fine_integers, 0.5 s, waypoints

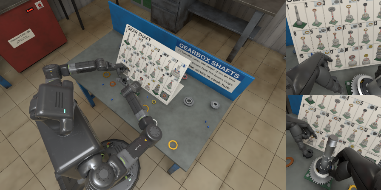R 433 243 877, -8 33 -94, 97 25 0, 8, tips 15 31 124, 15 63 125, 6 44 73, -10 41 65, -22 40 58. L 459 385 875, 22 -46 -86, -91 -42 0, 63, tips 15 6 125, 15 -100 126, 6 -44 74, -10 -41 66, -22 -39 60. Base. Camera 124 -353 1924, 28 42 -86, 82 -57 -1
43278,24299,87749,-17483,-22543,-3075,761,1487,3097,12418,1541,6286,12528,618,4430,7260,-1021,4095,6550,-2174,4038,5808,45888,38489,87508,23530,-14981,6401,6270,1480,597,12468,1470,-9950,12563,611,-4396,7449,-1025,-4055,6610,-2151,-3904,5982,0,0,0

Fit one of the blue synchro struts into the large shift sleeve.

42638,23896,88353,-16832,-21713,-4003,1780,1487,2447,12418,1491,6936,12528,599,4401,7389,-1023,4050,6578,-2137,3989,5881,45894,38505,87493,23532,-14982,6401,6235,1493,538,12472,1475,-9946,12565,612,-4397,7460,-1037,-4059,6551,-2119,-3908,5995,-5,13,0
